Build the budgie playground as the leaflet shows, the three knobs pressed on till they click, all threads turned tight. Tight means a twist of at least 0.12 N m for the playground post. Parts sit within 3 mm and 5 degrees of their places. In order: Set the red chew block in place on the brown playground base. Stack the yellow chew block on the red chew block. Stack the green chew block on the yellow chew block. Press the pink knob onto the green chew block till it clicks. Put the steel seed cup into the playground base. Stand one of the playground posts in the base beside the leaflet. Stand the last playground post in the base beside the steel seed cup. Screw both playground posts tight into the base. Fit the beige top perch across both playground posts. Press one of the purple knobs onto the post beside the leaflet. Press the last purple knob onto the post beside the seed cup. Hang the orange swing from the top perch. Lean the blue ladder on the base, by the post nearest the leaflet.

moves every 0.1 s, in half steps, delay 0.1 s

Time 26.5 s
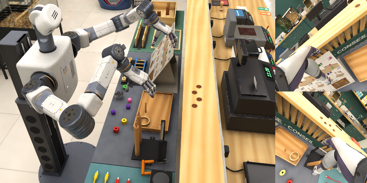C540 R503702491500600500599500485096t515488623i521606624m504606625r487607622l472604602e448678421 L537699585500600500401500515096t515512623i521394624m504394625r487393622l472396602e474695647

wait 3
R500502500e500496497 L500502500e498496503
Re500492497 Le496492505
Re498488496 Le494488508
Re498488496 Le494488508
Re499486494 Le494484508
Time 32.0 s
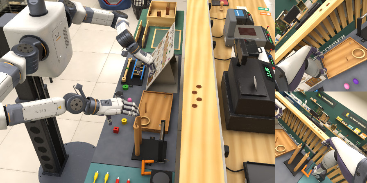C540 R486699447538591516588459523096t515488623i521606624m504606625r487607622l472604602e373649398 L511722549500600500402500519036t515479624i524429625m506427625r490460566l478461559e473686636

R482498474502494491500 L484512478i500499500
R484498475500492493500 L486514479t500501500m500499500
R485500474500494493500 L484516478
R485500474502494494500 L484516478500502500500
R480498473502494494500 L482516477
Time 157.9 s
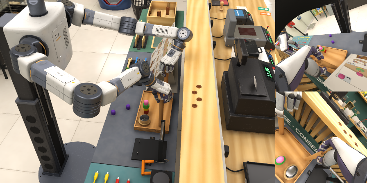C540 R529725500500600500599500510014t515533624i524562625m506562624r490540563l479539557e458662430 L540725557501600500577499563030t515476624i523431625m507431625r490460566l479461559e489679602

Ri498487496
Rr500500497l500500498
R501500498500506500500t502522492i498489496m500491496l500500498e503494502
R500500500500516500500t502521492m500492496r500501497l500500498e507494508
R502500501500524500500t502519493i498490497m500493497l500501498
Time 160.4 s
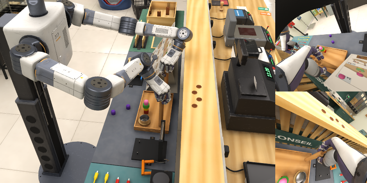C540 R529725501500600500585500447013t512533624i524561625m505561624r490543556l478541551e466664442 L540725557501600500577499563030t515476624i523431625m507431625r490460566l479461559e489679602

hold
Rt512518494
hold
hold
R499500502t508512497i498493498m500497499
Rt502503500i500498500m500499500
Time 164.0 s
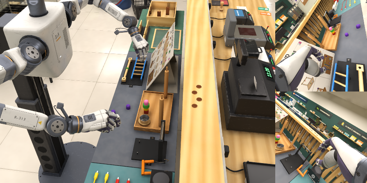C540 R475699433551583524578444528030t515524624i524569625m507569625r490541566l479539560e364632403 L504733606511599493450511586028t515475625i523432626m507432625r490460566l479461560e427660675

R477496470500488493500 L482518524498480499500
R474496468500488493500 L478520529498476499500
R474496465500488493500 L476522532498474499500
R474496465500488493500 L478522533498472499500
R479496472500490493500 L478520529497476500500
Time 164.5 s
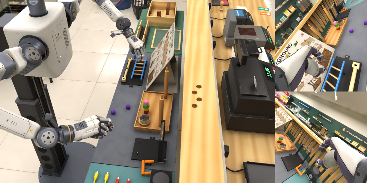C540 R469698426554579529571439535030t515524624i524569625m507569625r490541566l479539560e364626405 L499738613513599494434513574028t515475625i523432626m507432625r490460566l479461560e426648676

R486498482501494496500 L483518522497480500500
R493498492500496497500 L486514519497484500500
R494498495 L487514518498484499500
R495498494498498499500 L486514519500484500500
R495500494501498498500 L486516519500484500500
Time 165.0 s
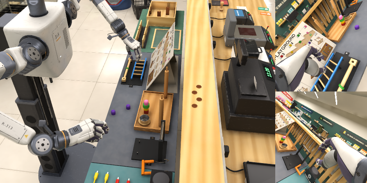C540 R466697422555577532567437539030t515524624i524569625m507569625r490541566l479539560e363624406 L495742619514599494422515561028t515475625i523432626m507432625r490460566l479461560e420646677

R496500492501498498500 L486516519500484500500
R496500492501496498500 L484516518498484499500
R496500495 L479520524497478500500e478506503
Re496506499 L472528537497470500500e473506502
L468532543497464500500e472504504
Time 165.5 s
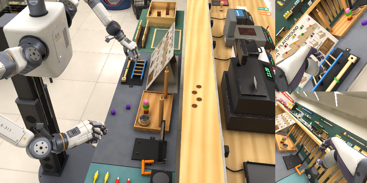C540 R465697420555577534565436540030t515524624i524569625m507569625r490541566l479539560e364625406 L491747625515599495413515548028t515475625i523432626m507432625r490460566l479461560e415648677

L467534545496460499500e479508502
L463542547496458499500
L469544542497464498500
L482538527498478499500e518510499
L496528509e527506498
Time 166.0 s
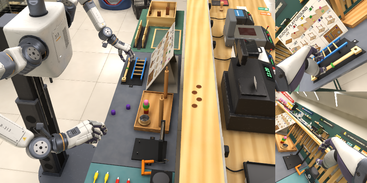C540 R465697420555577534565436540030t515524624i524569625m507569625r490541566l479539560e363625406 L483756636517598497403518517028t515475625i523432626m507432625r490460566l479461560e411650678

Le519504502
L500506500
hold
hold
hold
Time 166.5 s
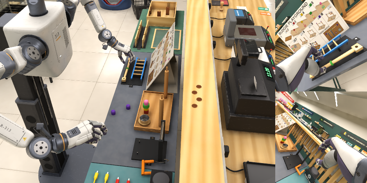C540 R465697420555577534565436540030t515524624i524569625m507569625r490541566l479539560e363625405 L483759636517598498403517516028t515475625i523432626m507432625r490460566l479461560e414651678

hold
hold
hold
L501518498
L503536500
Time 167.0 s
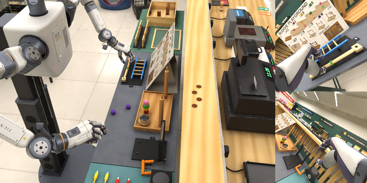C540 R465697420555577534565436540030t515524624i524569625m507569625r490541566l479539560e363625405 L483760636517598498403517516028t515475625i523432626m507432625r490460566l479461560e415652677

L504542501
L504538501498498499500t500493500i500507500m500506500
L501524498t501497500i500504500m500502500
Lt501491498i500505499m500504499r500500499l500500499
Lt500494500i500506500m500506500r500499500l501500500
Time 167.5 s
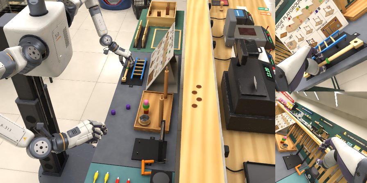C540 R465697421555577533566436540030t515524624i524569625m507569625r490541566l479539560e363625405 L483768636518598497403518515020t515470625i523436626m507435626r490460566l479461560e423655676

Lt500496500m500505500r500500501
Lt500498500i500505500m500505500r500500501
Lt500498499i500502499m500501499
Lt501491497i499504498m499504498r500500498l500500498
Lt502484494i499507497m499506497r500500497l500500497
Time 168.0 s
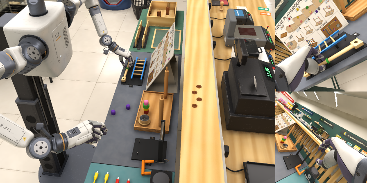C540 R465697420555577533566436540030t515524624i524569625m507569625r490541566l479539560e363625405 L483767636518598497403518515011t515466624i524441626m507440625r490460566l479461560e423655676

Lt502482494i499509497m499508497
L500498500r500500497l501500497
L500484500r500500497
L502466497i498509497r500500497l501499497
L512444481r500500497
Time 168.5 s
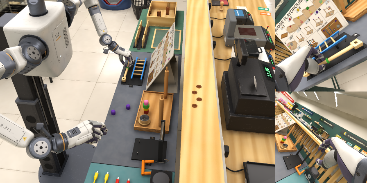C540 R465697420555577533566436540030t515524624i524569625m507569625r490541566l479539560e363625405 L483765636518598497403518515008t515464624i524441625m506441625r491460562l480461556e422655677

L522428457r500500497l500500498
L535424429l500500498
L548428409r499499498
L553432399500502503500
L554432398t501484494l500499499
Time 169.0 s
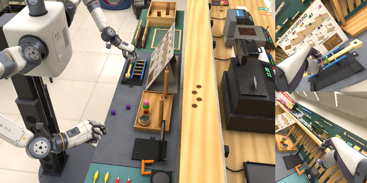C540 R465697420555577533565436540030t515524624i524569625m507569625r490541566l479539560e363625405 L492748621518598497403518515008t515464624i524442625m506441625r490460558l479460552e419652677

L551434401500502500500
L551434398r500499499l500499499e578528479
L553436395e593530469
L555438393
L557440393500502500500r500499499l500499499
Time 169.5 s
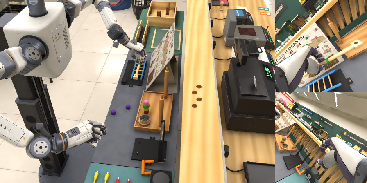C540 R465697421555577533566436540030t515524624i524569625m507569625r490541566l479539560e363625406 L505731595517598497403517516008t515464624i524442625m506441625r490459557l478459551e437659673

L556442392
L556448392
L557448390
L557452390e599494411
L557454390498502499500e589486404
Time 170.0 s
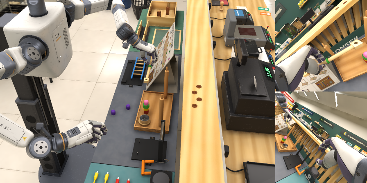C540 R465697421555577533566436540030t515524624i524569625m507569625r490541566l479539560e363625406 L519717567517599497403517517008t515464624i524442625m506441625r490458556l478458551e465662656

L558456389
L556460392
L551468401
L542480417
L525502449
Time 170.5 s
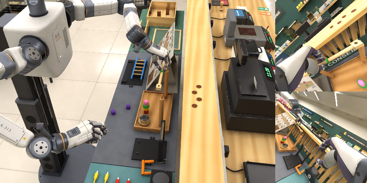C540 R465697420555577533566436540030t515524624i524569625m507569625r490541566l479539560e363625406 L533708540517599496403517518008t515464624i524442625m506441625r490458556l478458551e484659631

L511518478e510502477
L502518497e502502494
hold
hold
hold
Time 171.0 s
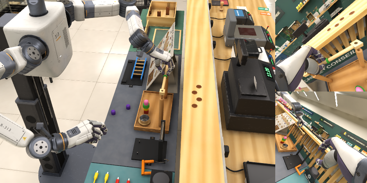C540 R465697421555577533565436540030t515524624i524569625m507569625r490541566l479539560e363625405 L536710535517598496403518517008t515464624i524442625m506441625r490458556l478458551e488660624

hold
hold
hold
hold
L497504500497500498500
L496508499494498495500
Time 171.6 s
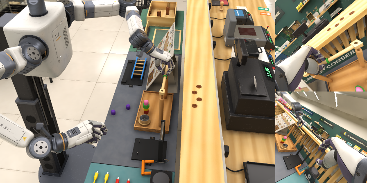C540 R465697421555577533565436540030t515524624i524569625m507569625r490541566l479539560e363625405 L536710535517598496403518517008t515464624i524442625m506441625r490458556l478458551e488660624

L497512500
L500512500
L500512500498500499500
L498512499
L500512500
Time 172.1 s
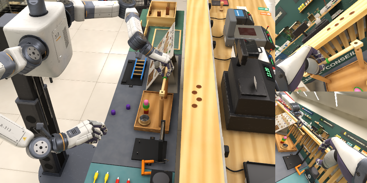C540 R465697420555577533566436540030t515524624i524569625m507569625r490541566l479539560e363625405 L535713535520598493403521516008t515464624i524442625m506441625r490458556l478458551e487663625

L500512500
L500512500
L500512500
L500512500
L500512500
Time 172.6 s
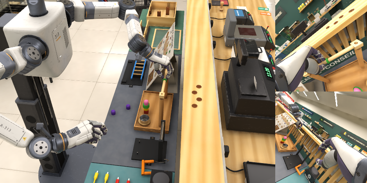C540 R465697420555577533566436540030t515524624i524569625m507569625r490541566l479539560e363625405 L535716535520598493403521516008t515464624i524442625m506441625r490458556l478458551e487665625

L500512500
L500512500
L500508500
hold
hold
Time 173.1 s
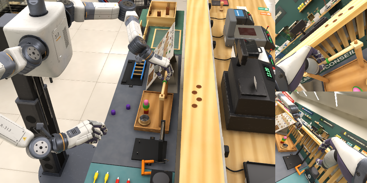C540 R465697420555577533566436540030t515524624i524569625m507569625r490541566l479539560e363625405 L535719535520598493403521516008t515464624i524442625m506441625r490458556l478458551e486666624

Lt502487495i498508497m500506497r500499500
Lt501495499i499503499m500502499
Lt500501500i500499500m500499500r500501500
Lt500503500i501497500m500497500r500501500
Lt500504500i500495500m500495500
Lt500509500i500491500m500492500r500502502l500501501
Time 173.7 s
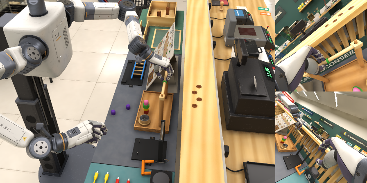C540 R465697420555577533566436540030t515524624i524569625m507569625r490541566l479539560e363625405 L535719535520598493403521516014t515467624i524439625m506438625r490458556l478458551e486666624

Lt500507500i500493500r500501506l501502505
Lr500501505l500502504
Lr500500504l501501506
Lr500500502l500501504
L500498500r500500502l501501504
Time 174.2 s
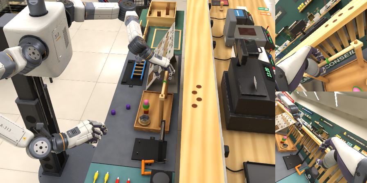C540 R465697420555577533566436540030t515524624i524569625m507569625r490541566l479539560e363625405 L535719535520598493403521516027t515474624i524432625m506432625r490460562l479460556e486666624

L500486500r500500502l500500502
L497472500t500504500i500496500m500496500r500500502
L482460501500500503500r500500502l500500501e503472502
L459460505501500506500r500500502
L428492506504500508500
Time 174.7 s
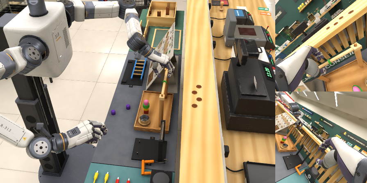C540 R465697420555577533566436540030t515524624i524569625m507569625r490541566l479539560e363625405 L533713535519598493403520516034t515477624i524428625m506428625r490460565l479461559e487663625

L403532510506500512500
L393564513505498514500e492532507
L398574513505498514500e493534502
L404582511505500514500
L410588507504500511500
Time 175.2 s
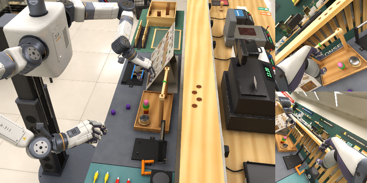C540 R465697420555577533566436540030t515524624i524569625m507569625r490541566l479539560e363625406 L506726538508600497402508516035t515478624i524428625m506428625r490460566l479461560e485669627

L414592508504500511500
L418592509503500510500e486556489
L435588507503500510500e487548488
L456580505e486544489
L476574502e486540492
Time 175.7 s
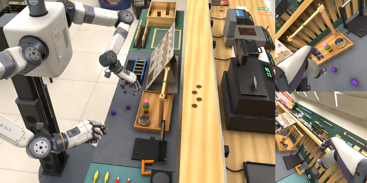C540 R465697420555577533566436540030t515524624i524569625m507569625r490541566l479539560e363625406 L489746540501600500401501516035t515478624i524428625m506428625r490460566l479461560e482681625

L486570502500500503500e486536492
L494554501e490524493
L497540500
L500522500
hold
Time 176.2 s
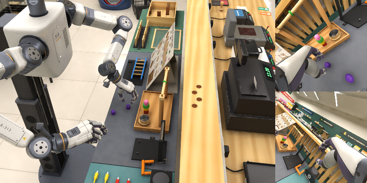C540 R465697420555577533566436540030t515524624i524569625m507569625r490541566l479539560e363625406 L486761541499600500401499516035t515478624i524428625m506428625r490460566l479461560e479689623

hold
hold
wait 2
L502518501
L502536501
L502544501501498498500
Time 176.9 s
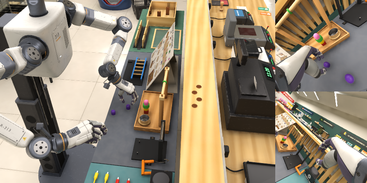C540 R465697420555577533565436540030t515524624i524569625m507569625r490541566l479539560e363625406 L486763541499600500401499516035t515478624i524428625m506428625r490460566l479461560e478690623

L503540500t500495500i500506500m500506500
L501524498t500489500i500512500m500512500
L498510499m500512500
Lt501498500i500502500m500501500
Lt502488496i499505497m500504497r500500498l500500498
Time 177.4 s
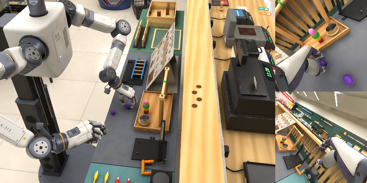C540 R465697420555577533566436540030t515524624i524569625m507569625r490541566l479539560e363625406 L486770541500600501401500515018t514471624i524437626m506437626r490460566l479461560e477694622

Lt503476491i498511496m500510495r500500497l501500497
L502498501t503470487i497515494m499514493
L502484501t503472488i497516494r500500497l501499497e508486503
L502464501t503472488i497517494m499514494r500500497e511478506
L502434504l500500498e515466514
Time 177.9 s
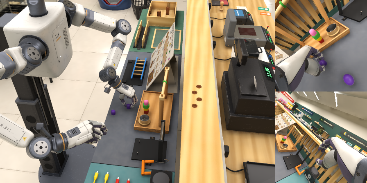C540 R465697420555577533566436540030t515524624i524569625m507569625r490541566l479539560e363625405 L487767541500600500401500515015t515467623i523436625m505438624r491460562l479460556e478692622

L504410511r500500497l500500498e514456525
L518392526l500500498e512438541
L527386540t503473489m501513494r500499497l500499498e507426555
L541386545t503474490i499516495m501512495l500499498e499420562
L555390543e493422560
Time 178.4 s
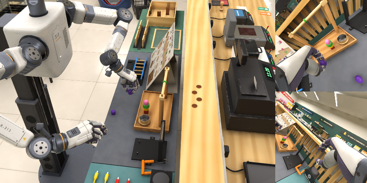C540 R465697420555577534565436540030t515524624i524569625m507569625r490541566l479539560e363625405 L490743547500600500401500515015t515468623i523437625m506438624r491460558l479460553e480680630

L576402535t502475490i498514495m499511495r499499499l500499499e493426547
L594412525t502477491i497513495m499511495r499499499l500499499e495432534
L607422517t502479492i497511496e498442523
L612430514t503480493m500510496r500499499e500454513
L615436513i498510497e506460499
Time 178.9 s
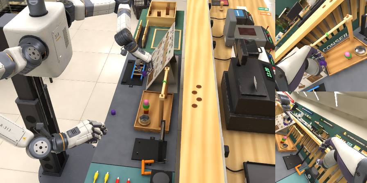C540 R465697420555577533565436540030t515524624i524569625m507569625r490541566l479539560e363625406 L512720554500600500401500515015t514468623i524438625m505438625r490458557l478458551e478662640

L613438512t502481493r500498499e509466492
L603442512e511474486
L587456510e511478486
L558484506
L528508503
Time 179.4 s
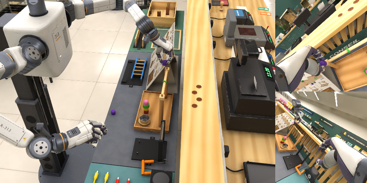C540 R465697420555577533566436540030t515524624i524569625m507569625r490541566l479539560e363625405 L538707557500600501401500515015t514468623i524438625m505438625r490457556l478458551e481654638

L506514502
hold
hold
hold
hold
L500502500497500498500
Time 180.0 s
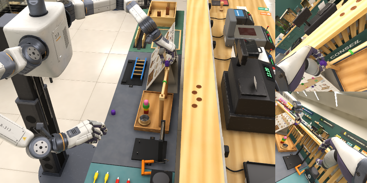C540 R465697420555577533566436540030t515524624i524569625m507569625r490541566l479539560e363625406 L540708557500600501401500515015t514468623i524438625m505438625r490457556l478458551e481655637

L499506502492500497500t502480493i498511496
L499510502491500496500
L499512502492500497500
L498510499494502498500
L498510499
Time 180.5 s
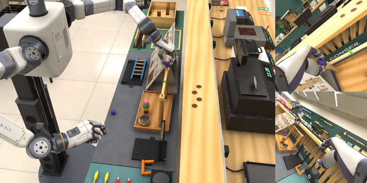C540 R465697421555577533565436540030t515524624i524569625m507569625r490541566l479539560e363625405 L540710557503600495401503515015t514468623i524438625m505438625r490457556l478458551e480657639

L500510500
L500510500
L500508500
L500508500
hold
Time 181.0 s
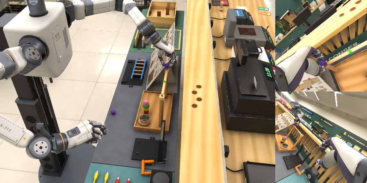C540 R465697420555577533566436540030t515524624i524569625m507569625r490541566l479539560e363625405 L539712557503600494401504516015t514468623i524438625m505438625r490457556l478458551e479658640

hold
hold
L500506500
L500512500
L500516500
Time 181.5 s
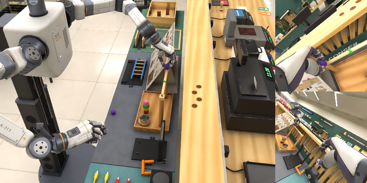C540 R465697420555577533565436540030t515524624i524569625m507569625r490541566l479539560e363625405 L540714557503600494401504515015t514468623i524438625m505438625r490457556l478458551e479659640

L500518500
L500522500
L500524500t503478492i498512496
hold
hold
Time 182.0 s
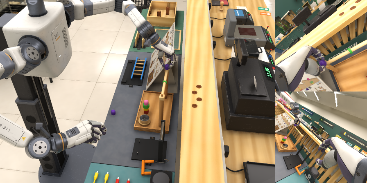C540 R464697421555576533565436540030t515524624i524569625m507569625r490541566l479539560e363625405 L540714557504600493401505515015t514468623i524438625m505438625r490457556l478458551e479659640

L500510500t504477492i497512496m501511496
L501502498t503483494i498509497m500508497
L501500498502500501500t501494498i499503499m500503499
Lt500501500i500499500m499499500
Lt500503500i500497500m500497500
Lt500504500i500495500m500495500
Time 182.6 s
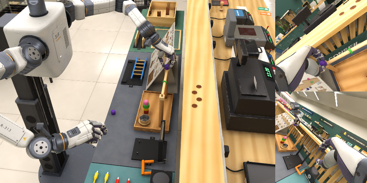C540 R465697420555577533566436540030t515524624i524569625m507569625r490541566l479539560e363625406 L540714557503600494401504515017t514469623i524437625m505437625r490457556l478458551e479659640

Lt501507500i500493500m500493500r500502504l500501501
Lm501494500r500501503l500502505
Lt501504501m501497500r500502507l500501504
L500496500r500501504l500501503
L500482500r500500504l500500502
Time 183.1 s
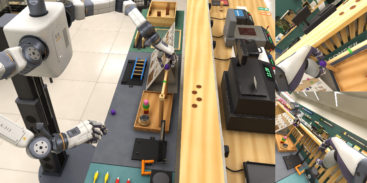C540 R465697420555577533566436540030t515524624i524569625m507569625r490541566l479539560e363625406 L540714557503600494401504515032t515477624i524430625m506429625r490458560l478460555e479659640

L498464499t500501500i499498500m500499500r500500502
L486440495r500500502l501500502e502464501
L470430487502500501500r500500502e502464501
L435472477m500499500r500500502l500500502e502482497
L405526464503500502500r500501501l500500502
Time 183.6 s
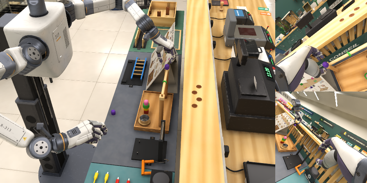C540 R465697420555577534566436540030t515524624i524569625m507569625r490541566l479539560e363625406 L535702555503600495401504515035t515478624i523428625m506428625r490459565l479460558e479653640

L390564460r500501501
L389570457503500502500
L391576459503500502500
L391578459503500502500e520546453
L396580462503500502500
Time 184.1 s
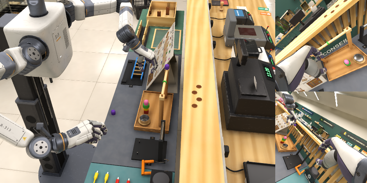C540 R465697421555577533566436540030t515524624i524569625m507569625r490541566l479539560e363626406 L511716546502600497401502515035t515478624i523428625m506428625r490460566l478460559e482661635

L398586463
L402590464502500504500
L404592465e503576432
L405594467503500502500e498576429
L408594466e489580427
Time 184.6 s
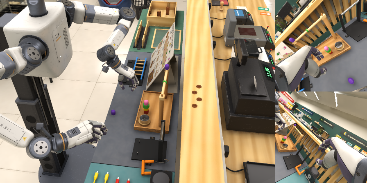C540 R465697421555577533566436540030t515524624i524569625m507569625r490541566l479539560e363625406 L485738537500600499401500515035t515478624i523428625m506428625r490460566l478460559e485678620

L417586468503500502500e481578436
L431576476e477566448
L456560485e481546468
L482540494e488524486
L496520499
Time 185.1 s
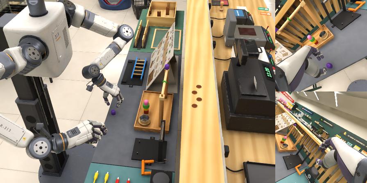C540 R465697420555577533566436540030t515524624i524569625m507569625r490541566l479539560e363625406 L465759530499600501401499515035t515478624i523428625m506428625r490460566l478460559e480696605

hold
hold
hold
hold
L502518501
L502538501
